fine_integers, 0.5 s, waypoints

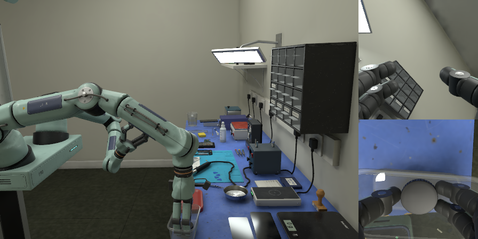R 766 -361 32, 0 -1 -100, -15 -99 0, 47, tips 0 -36 177, 15 33 178, -15 35 178. L 517 220 226, 64 -7 77, -66 -56 50, 62, tips 0 43 177, 15 -41 178, -15 -41 178. Camera 809 -1194 572, -6 97 -22, 100 5 -4
76583,-36123,3211,31269,-2434,67,4744,0,-3582,17663,1517,3337,17776,-1517,3486,17765,51694,21988,22615,7777,3263,20413,6205,0,4316,17654,1517,-4136,17771,-1517,-4141,17772

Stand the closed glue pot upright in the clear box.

76492,-36119,3008,31304,-2443,38,5929,0,-4055,17665,1517,4068,17778,-1517,4007,17768,51723,21964,22612,7781,3262,20411,6210,0,4285,17649,1517,-4210,17763,-1517,-4236,17769
